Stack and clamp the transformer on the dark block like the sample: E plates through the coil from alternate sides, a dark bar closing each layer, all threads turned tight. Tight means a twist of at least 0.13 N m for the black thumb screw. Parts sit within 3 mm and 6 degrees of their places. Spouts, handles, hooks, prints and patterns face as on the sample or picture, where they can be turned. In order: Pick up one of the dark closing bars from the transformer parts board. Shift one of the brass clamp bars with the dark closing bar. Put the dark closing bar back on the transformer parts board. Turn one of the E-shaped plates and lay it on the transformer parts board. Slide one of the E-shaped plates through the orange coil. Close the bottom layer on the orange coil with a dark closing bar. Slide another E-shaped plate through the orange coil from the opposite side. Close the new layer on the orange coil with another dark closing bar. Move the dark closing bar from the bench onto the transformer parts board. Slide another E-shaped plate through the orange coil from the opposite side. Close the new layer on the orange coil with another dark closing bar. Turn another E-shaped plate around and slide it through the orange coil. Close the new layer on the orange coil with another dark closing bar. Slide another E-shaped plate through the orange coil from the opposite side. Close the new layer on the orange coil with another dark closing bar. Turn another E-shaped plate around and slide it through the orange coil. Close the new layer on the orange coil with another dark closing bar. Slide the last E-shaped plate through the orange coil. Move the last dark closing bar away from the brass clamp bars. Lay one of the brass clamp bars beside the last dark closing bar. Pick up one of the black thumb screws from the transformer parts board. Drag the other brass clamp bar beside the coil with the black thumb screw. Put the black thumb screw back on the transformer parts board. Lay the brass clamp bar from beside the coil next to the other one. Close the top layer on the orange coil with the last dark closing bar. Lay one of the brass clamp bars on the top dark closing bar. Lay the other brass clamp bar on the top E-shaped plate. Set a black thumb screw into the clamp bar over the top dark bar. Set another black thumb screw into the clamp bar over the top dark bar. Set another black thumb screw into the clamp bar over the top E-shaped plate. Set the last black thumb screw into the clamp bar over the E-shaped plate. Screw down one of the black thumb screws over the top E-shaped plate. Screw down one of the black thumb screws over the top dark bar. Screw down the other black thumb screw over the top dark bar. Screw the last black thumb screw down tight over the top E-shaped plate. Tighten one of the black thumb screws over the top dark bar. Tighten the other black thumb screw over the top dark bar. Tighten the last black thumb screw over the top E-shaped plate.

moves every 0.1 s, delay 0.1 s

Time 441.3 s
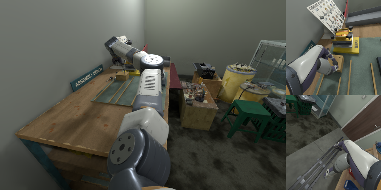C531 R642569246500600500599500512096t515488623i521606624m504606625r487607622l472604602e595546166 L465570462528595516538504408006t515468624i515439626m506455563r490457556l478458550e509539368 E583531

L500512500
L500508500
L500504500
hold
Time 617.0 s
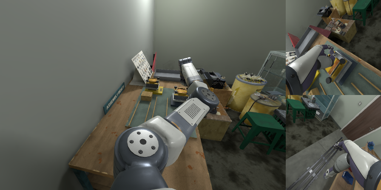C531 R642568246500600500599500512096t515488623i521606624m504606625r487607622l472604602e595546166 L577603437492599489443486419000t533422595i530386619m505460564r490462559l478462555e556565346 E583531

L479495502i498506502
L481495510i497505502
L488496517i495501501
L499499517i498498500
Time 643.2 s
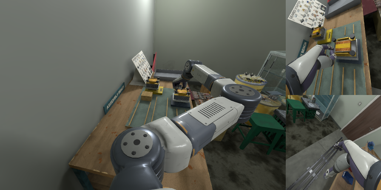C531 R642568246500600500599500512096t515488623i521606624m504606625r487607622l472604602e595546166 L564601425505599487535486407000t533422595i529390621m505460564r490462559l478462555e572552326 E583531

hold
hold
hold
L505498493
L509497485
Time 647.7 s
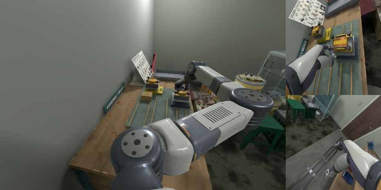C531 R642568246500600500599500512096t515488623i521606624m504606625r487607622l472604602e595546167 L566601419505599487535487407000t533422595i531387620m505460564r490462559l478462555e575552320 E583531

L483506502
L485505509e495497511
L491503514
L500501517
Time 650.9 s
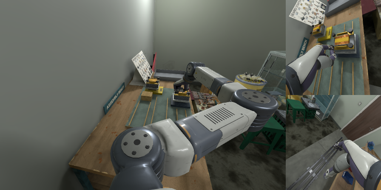C531 R642568246500600500599500512096t515488623i521606624m504606625r487607622l472604602e595546166 L563601417505599487535486407000t533422595i529390622m505460564r490462559l478462555e576552318 E583531

L492503514i500498499
L499502517i500497499
L510499515i501497498
L518497509i503496498
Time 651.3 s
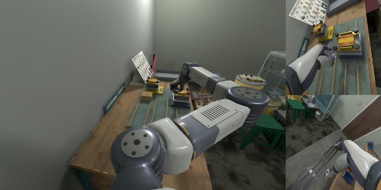C531 R642568246500600500599500512096t515488623i521606624m504606625r487607622l472604602e595546167 L560603422505599487536486408000t533422595i526394623m505460564r490462559l478462555e574552324 E583531

L522495499i504496498
L520494490
L512495483i503502501
L501498482i502502501
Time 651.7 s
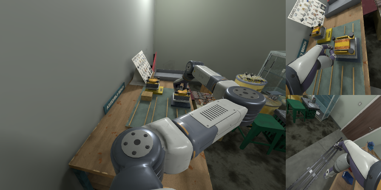C531 R642568246500600500599500512096t515488623i521606624m504606625r487607622l472604602e595546166 L566601422505599487535486408000t533422595i529386619m505460564r490462559l478462555e574553323 E583531

L490502488i500503501
L484505495
L482506503i498502501e498497504
L485505509
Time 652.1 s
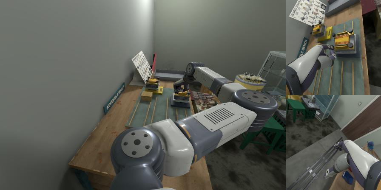C531 R642568246500600500599500512096t515488623i521606624m504606625r487607622l472604602e595546166 L563602417505599487535486407000t533422595i530390621m505460564r490462559l478462555e576553319 E583531

L491503514i499498500
L499502517
L510499515i501495498
L518497508i503496498
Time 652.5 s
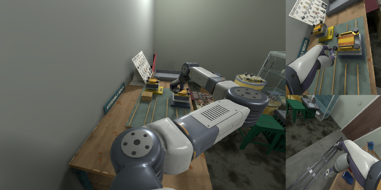C531 R642568246500600500599500512096t515488623i521606624m504606625r487607622l472604602e595546167 L560603422505599487536486408000t533422595i526393623m505460564r490462559l478462555e574552324 E583531

L522495499i503497499
L520494490i503502501
L511495484i502503501
L500498483i502503501
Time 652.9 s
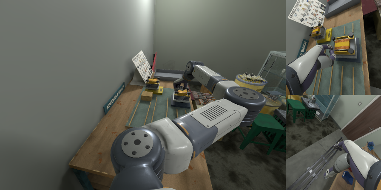C531 R642568246500600500599500512096t515488623i521606624m504606625r487607622l472604602e595546166 L566601422505599487535486408000t533422595i529386620m505460564r490462559l478462555e574553323 E583531

L490502488i500502501e505496488
L484505494i499502501e502496495
L483505502e498497505
L485505509
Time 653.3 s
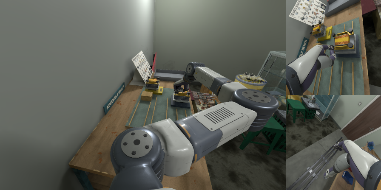C531 R642568246500600500599500512096t515488623i521606624m504606625r487607622l472604602e595546166 L563602417505599487535486407000t533422595i529389621m505460564r490462559l478462555e576552318 E583531

L491504514
L499503518
L510499515i501495498
L517497509i503495498
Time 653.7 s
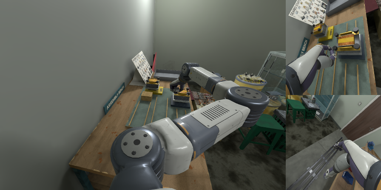C531 R642568246500600500599500512096t515488623i521606624m504606625r487607622l472604602e595546167 L560603422505599487536486408000t533422595i526394623m505460564r490462559l478462555e574552324 E583531

L516497504i503495498
Li504498499
L504499499i504502501
Li504503501
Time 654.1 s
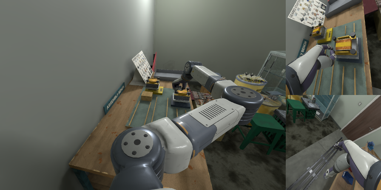C531 R642568246500600500599500512096t515488623i521606624m504606625r487607622l472604602e595546166 L564602424505599487536486408000t533422595i527385619m505460564r490462559l478462555e573553325 E583531

Li503504501
Li501504501
L501496501
L501488503i499503501
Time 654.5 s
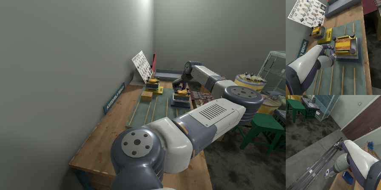C531 R642568246500600500599500512096t515488623i521606624m504606625r487607622l472604602e595546166 L564602424505599487535486407000t533422595i532388620m505460564r490462559l478462555e573553325 E583531

L501483504i498503502
L500484502i498501501
L500489501i498500500
L500494500i499499500
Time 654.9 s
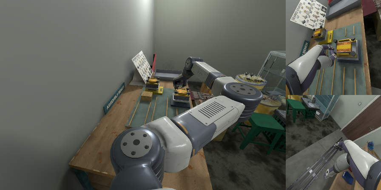C531 R642568246500600500599500512096t515488623i521606624m504606625r487607622l472604602e595546166 L564596425505599487535486407000t533422595i530391622m505460564r490462559l478462555e572550326 E583531

hold
hold
hold
Lt500502502i499500500
Lt499515516i496501501m500500501
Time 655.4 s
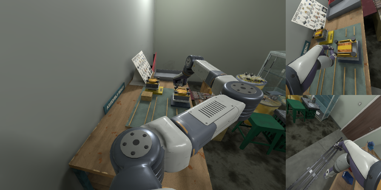C531 R642568246500600500599500512096t515488623i521606624m504606625r487607622l472604602e595546166 L564595425505599487535486407000t533422595i529390622m505460564r490462559l478462555e572550326 E583531

Lt493547531i491503502m501499505r500500502l500500501
Lt488574528i490504502m501499506r500499505
Lt487567514i492504501m501498508l501500502
Lt487548499i494502501m500497506l501499504
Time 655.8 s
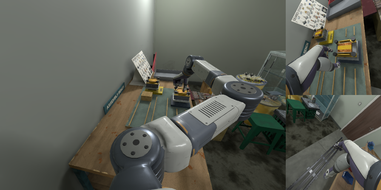C531 R642568246500600500599500512096t515488623i521606624m504606625r487607622l472604602e595546166 L564595425505599487535486407036t525477628i519393623m506459569r490462562l478462556e572550326 E583531

Lt492524495
Lr500499501
Lr500499501
L499498502501498501500t500485501i500511502r500499502
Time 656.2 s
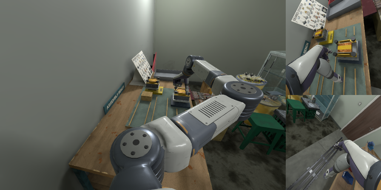C531 R642568246500600500599500512096t515488623i521606624m504606625r487607622l472604602e595546166 L564595425505599487535486407070t515511623i515395624m506456574r490461564l479461559e572550326 E583531

L498494505502495501500t500483501i500512501
L496497510504489502500t500485501i500512501
L494504517507482504500t500488500i500505499
L493512520508479505500t500486500i500507499e493523514
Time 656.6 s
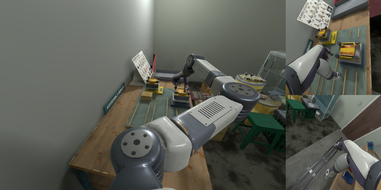C531 R642568246500600500599500512096t515488623i521606624m504606625r487607622l472604602e595546167 L563594429504600492546491412047t515495624i515409626m506456574r490460566l479461559e571551328 E583531

L494513519507481505500t500487500i500509500
L495511515505485504500t500489500i500510500
L496509509503490502500t500491500i500511500
L498506505502495501500t500493500i500511500
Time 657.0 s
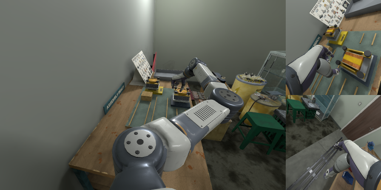C531 R642568246500600500599500512096t515488623i521606624m504606625r487607622l472604602e595546166 L561599436498600501567502425027t515480625i515419626m506456574r490460566l479461559e567560334 E583531

L500504502501498500500t500498500i500511500
L500502501t500498500i500507500
L500501500500499500500t500498499i500504499
Lt501492498i501507498m500500498r500499498l500499499
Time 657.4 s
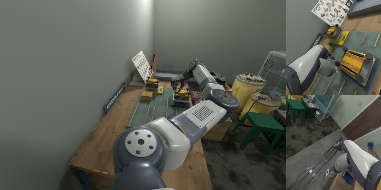C531 R642568246500600500599500512096t515488623i521606624m504606625r487607622l472604602e595546166 L560600437498600502569503428017t515475625i515431626m506456574r490460566l479461559e566562335 E583531

Lt500499500i500501500m500501500r500499500l500499500
Lm500500501
L500503500m500500501r500500501l500500501
L500507500
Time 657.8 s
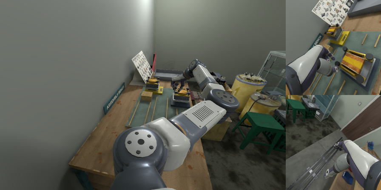C531 R642568246500600500599500512096t515488623i521606624m504606625r487607622l472604602e595546166 L560600437497600502570503428013t515473624i515433626m506457574r490459566l479460559e566562336 E583531

L500509500
L500508500t500501500
L500505500
hold
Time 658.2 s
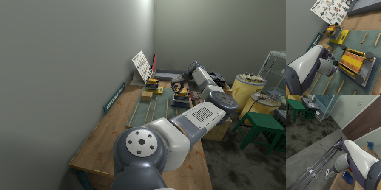C531 R642568246500600500599500512096t515488623i521606624m504606625r487607622l472604602e595546166 L560604437497600502569503428014t515474624i515432626m506457574r490459566l478461560e566564335 E583531

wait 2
L500500500500501500500t500495500i500506500
hold
L500500500500501500500t500495500i500506500
L500500500500501500500t500496500i500504500
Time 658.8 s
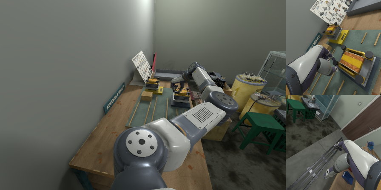C531 R642568246500600500599500512096t515488623i521606624m504606625r487607622l472604602e595546166 L560604437497600502569503428010t515471624i515436626m506457574r490459566l478461560e566564335 E583531

L501500500500502500500t500496500i500501499
L501500500500503500500t501490497i502513496m500500499r500500499l500500499
L500500500500506500500t502479492i504524490m500500497r500500497l500500497
L500500500500511500500t503471487i506532485l501500497
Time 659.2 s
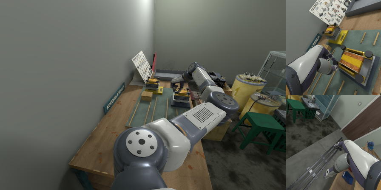C531 R642568246500600500599500512096t515488623i521606624m504606625r487607622l472604602e595546166 L560604437497600502567503426006t515468625i515437626m506456574r490459566l478461560e566564335 E583531

L501499500500522500500m500500497r500500497e509491487
L501499500500533500500m500500497r500500497l501499498
L501499500501539500500m500500497l501500498
L500499500501540500500m500500497r500500497l500500498e502466497
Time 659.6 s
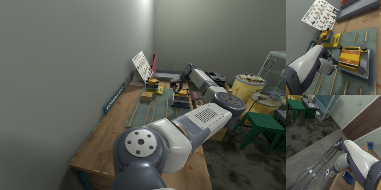C531 R642569246500600500599500512096t515488623i521606624m504606625r487607622l472604602e595546166 L560605437498600502542503409004t516467624i515439625m506456570r490460562l479460556e569562330 E583531

L501499500500539500500m500500497r500500497l500500498
L501499500500540500500
L501499499500540500500m500500497r500499497l500499498
L501499499500538500500
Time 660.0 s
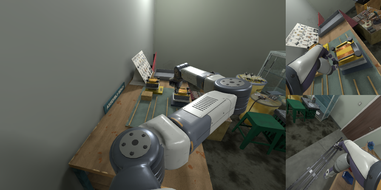C531 R642568246500600500599500512096t515488623i521606624m504606625r487607622l472604602e595546166 L560603437500600503487503401004t518467624i515439625m507456567r490460559l479460554e568547332 E583531

L502499499500525500500t499472488m500500497l500499498
hold
Lt497472488m500499498r499499499l500499499
hold
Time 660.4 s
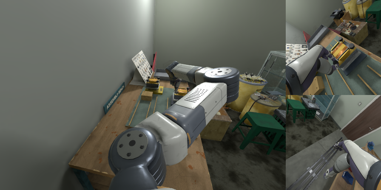C531 R642568246500600500599500512096t515488623i521606624m504606625r487607622l472604602e595546166 L560603437501600503453504412004t520467624i515439625m507456564r490459557l478459552e563542337 E583531

Lt497479492i504524490
Lt499493498i501508498r501500500
Lt501501500i499499500m500501501l500501500
Lt502503500i495497500
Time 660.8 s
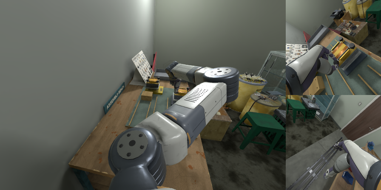C531 R642568246500600500599500512096t515488623i521606624m504606625r487607622l472604602e595546166 L560603437501600503453504412005t518467624i522439626m507455563r490458556l478458551e563542337 E583531

Lt503504500i498495500r500501500
L500500500500499500500t500506500i498494499m500501505r499501504l501501504
Lt497504500i498496499m500500506l501501503
L498501500500498500500t497502500m500500506r499499505l501501506
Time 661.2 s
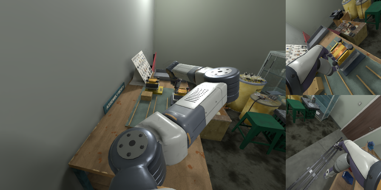C531 R642568246500600500599500512096t515488623i521606624m504606625r487607622l472604602e595546167 L561603437502600503453504412012t519472624i516434626m507456565r491459557l478459552e563542337 E583531

L499500500500496500500t497500500m500500505r500501505
L500500500500483500500m499500505r500501505l500501504e508500490
L501500500500468500500t499500500m500500502l500500502
L501500499500461501500m500500502r500500502
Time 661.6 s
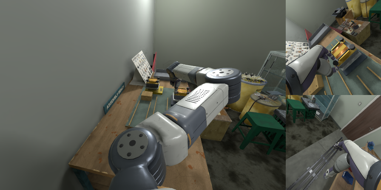C531 R642568246500600500599500512096t515488623i521606624m504606625r487607622l472604602e595546166 L560603437502600503463504407015t515474624i515431625m507457572r490460564l479461558e564542336 E583531

L501500500500460501500l500500501
L501500501500460500500
L500500501500459500500
L500500501500456500500e492542510
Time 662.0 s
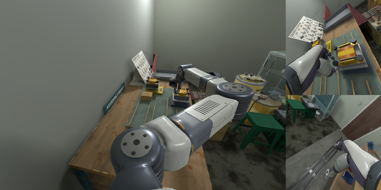C531 R642568246500600500599500512096t515488623i521606624m504606625r487607622l472604602e595546166 L560603437499600503518503402015t515474624i515431625m507457574r490460566l478461559e570553330 E583531

L500500501500455500500
L500502500500469500500e485519519
hold
L500499500500497499500
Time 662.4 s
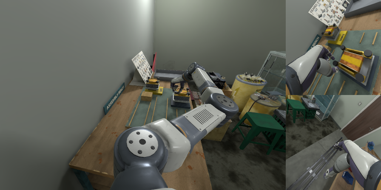C531 R642569246500600500599500512096t515488623i521606624m504606625r487607622l472604602e595546166 L560604437497600502567504426015t515474624i515431625m507457574r490460566l478461560e566566335 E583531

hold
L500500500
Lt500496500i501503500
L500501500500501500500
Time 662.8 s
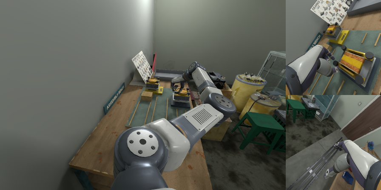C531 R642568246500600500599500512096t515488623i521606624m504606625r487607622l472604602e595546166 L560604437498600502570503428015t515474624i515431625m507457574r490460566l478461560e565566336 E583531

L501500499t500496500i500504500
L501499499500501500500t500496500i500503500
L500499500500501500500i500503500
L499500500500502500500t499497500i500504500
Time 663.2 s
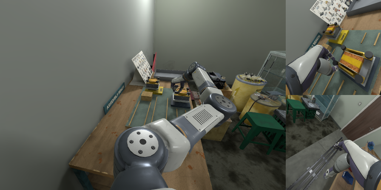C531 R642568246500600500599500512096t515488623i521606624m504606625r487607622l472604602e595546166 L561604437498600502569503427008t515469624i515435625m507457574r490460566l478461560e566566336 E583531

L500501500500502500500t500501500
L500500500500505500500t500495499i500504499
L500500500500510500500t501483494i502515495m500499498r500500498l501500498
L500500500500518500500t503472489i505524490m500500497r500500497
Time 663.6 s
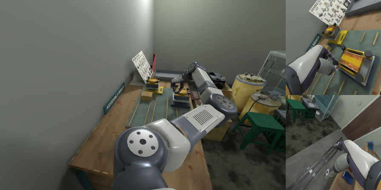C531 R642568246500600500599500512096t515488623i521606624m504606625r487607622l472604602e595546166 L560604437498600502566503425007t515469625i515437625m507457574r490460566l478461560e566567335 E583531

L500500500500526500500t503470487i505527488m500500497l501499497
L500500500500530500500t503471487i504528487m500500497r500500497e509487488
L500500500501531500500i500527487m500500497r500500497l501500498
L500500500500531500500m500500497l500500498
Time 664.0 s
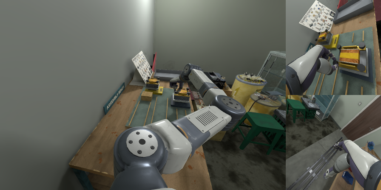C531 R642568246500600500599500512096t515488623i521606624m504606625r487607622l472604602e595546166 L560604437499600503538503407004t517466624i517438625m507457570r490460563l479460557e569564330 E583531

L500499500500530500500t500472488m500500497r500500497l500500498
L500499500500520500500
L500499500501509500500t496473488m500500497r500499497l500499498
Lt495476490i505525489m500500497l500499498
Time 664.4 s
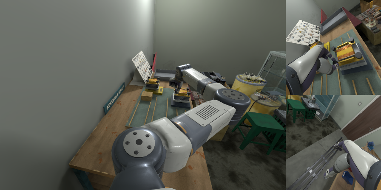C531 R642568246500600500599500512096t515488623i521606624m504606625r487607622l472604602e595546166 L560604437500600503500503400003t521465624i515439625m507456567r490460560l479460554e570558330 E583531

Lt494473488i505527487r500499498l500499498
Li505528487m500499498r500499498l500499498
hold
L500500500500504500500t494473488m500499499r499499499
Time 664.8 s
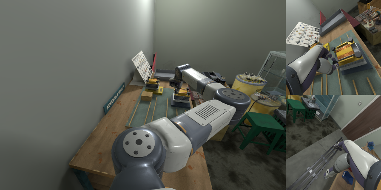C531 R642568246500600500599500512096t515488623i521606624m504606625r487607622l472604602e595546166 L560604437500600504498504400003t521465624i516439625m507456563r490459557l478458551e570557330 E583531

L500500500500513500500e497489504
L500500500500519500500
L499500500500521500500
L498499500500518500500
